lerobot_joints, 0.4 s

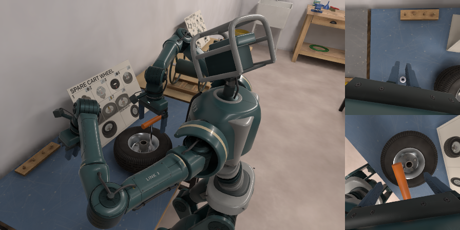R joints 122 6 -94 109 -60 81 27, 287 55 210, 1 0 -100, 95 -31 1, 110. L joints 93 71 -75 117 -98 96 34, 445 335 192, 32 9 -94, -16 -98 -14, 17. Torso joints 381. Base. Camera -83 836 844, 29 -78 -56, -91 -40 10
{"right_j1.pos": 121.6, "right_j2.pos": 6.0, "right_j3.pos": -93.7, "right_j4.pos": 108.5, "right_j5.pos": -60.2, "right_j6.pos": 80.6, "right_j7.pos": 27.2, "right_grip.pos": 100, "left_j1.pos": 92.9, "left_j2.pos": 71.0, "left_j3.pos": -75.3, "left_j4.pos": 117.1, "left_j5.pos": -98.2, "left_j6.pos": 95.6, "left_j7.pos": 33.9, "left_grip.pos": 16, "t1.pos": 381.0, "forward.pos": 0.0, "left.pos": 0.0, "turn_left.pos": 0.0}

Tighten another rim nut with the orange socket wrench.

{"right_j1.pos": 113.7, "right_j2.pos": 6.1, "right_j3.pos": -86.7, "right_j4.pos": 108.2, "right_j5.pos": -65.9, "right_j6.pos": 88.1, "right_j7.pos": -26.2, "right_grip.pos": 100, "left_j1.pos": 93.1, "left_j2.pos": 70.9, "left_j3.pos": -75.2, "left_j4.pos": 117.0, "left_j5.pos": -98.0, "left_j6.pos": 95.8, "left_j7.pos": 33.9, "left_grip.pos": 16, "t1.pos": 379.5, "forward.pos": 0.0, "left.pos": 0.1, "turn_left.pos": 0.0}
